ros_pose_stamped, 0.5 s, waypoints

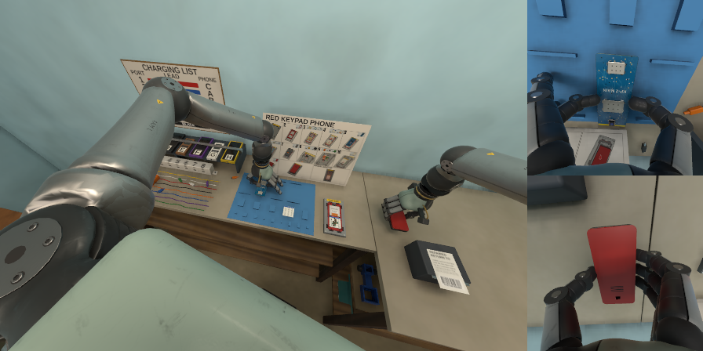R 647 -281 63, 1 0 -100, -24 97 0, 50, tips 0 -34 144, 23 33 146, 0 33 146, -23 34 146. L 565 267 19, 0 1 -100, -24 97 1, 37, tips 0 27 129, 23 -90 139, 0 -28 131, -23 -89 139. Base. Head 27 50. Camera 131 40 687, 57 29 -77, 45 -89 0
right_pose: {position: {x: 0.6475, y: -0.2812, z: 0.0628}, orientation: {x: -0.123, y: 0.992, z: -0.001, w: 0.004}}
right_gripper: {position: 0.0496}
right_thumb: {thumb_x: 0.0000, thumb_y: -0.0338, thumb_z: 0.1444}
right_index: {index_x: 0.0230, index_y: 0.0334, index_z: 0.1464}
right_middle: {middle_x: 0.0000, middle_y: 0.0335, middle_z: 0.1464}
right_ring: {ring_x: -0.0230, ring_y: 0.0336, ring_z: 0.1464}
left_pose: {position: {x: 0.5649, y: 0.2673, z: 0.0189}, orientation: {x: 0.121, y: -0.993, z: -0.004, w: 0.002}}
left_gripper: {position: 0.0372}
left_thumb: {thumb_x: 0.0000, thumb_y: 0.0273, thumb_z: 0.1286}
left_index: {index_x: 0.0230, index_y: -0.0898, index_z: 0.1390}
left_middle: {middle_x: 0.0000, middle_y: -0.0276, middle_z: 0.1306}
left_ring: {ring_x: -0.0230, ring_y: -0.0893, ring_z: 0.1389}
base: {forward: 0.0000, left: 0.0000, turn_left: 0.000}
head: {pan: 0.466, tilt: 0.873}

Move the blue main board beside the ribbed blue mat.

right_pose: {position: {x: 0.6474, y: -0.2811, z: 0.0631}, orientation: {x: -0.123, y: 0.992, z: -0.001, w: 0.004}}
right_gripper: {position: 0.0350}
right_thumb: {thumb_x: 0.0000, thumb_y: -0.0019, thumb_z: 0.1334}
right_index: {index_x: 0.0230, index_y: 0.0148, index_z: 0.1425}
right_middle: {middle_x: 0.0000, middle_y: 0.0148, middle_z: 0.1425}
right_ring: {ring_x: -0.0230, ring_y: 0.0149, ring_z: 0.1425}
left_pose: {position: {x: 0.5656, y: 0.2656, z: 0.0134}, orientation: {x: 0.117, y: -0.993, z: -0.005, w: -0.002}}
left_gripper: {position: 0.0225}
left_thumb: {thumb_x: 0.0000, thumb_y: 0.0249, thumb_z: 0.1277}
left_index: {index_x: 0.0230, index_y: -0.0864, index_z: 0.1404}
left_middle: {middle_x: 0.0000, middle_y: -0.0253, middle_z: 0.1296}
left_ring: {ring_x: -0.0230, ring_y: -0.0873, ring_z: 0.1399}
base: {forward: 0.0001, left: -0.0002, turn_left: 0.000}
head: {pan: 0.465, tilt: 0.872}
